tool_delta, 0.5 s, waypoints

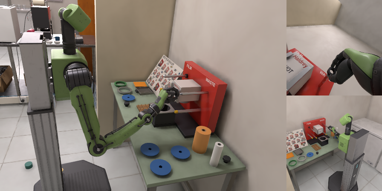R 224 509 1066, 91 2 41, -6 -98 17, 21, tips 15 27 124, 24 65 125, 6 61 125, -10 43 56. Base. Camera 775, 3 44 90, 100 -8 0

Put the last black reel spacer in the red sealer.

R496500522499497502485t501508498i500497499m500496499r500500500 B500500500
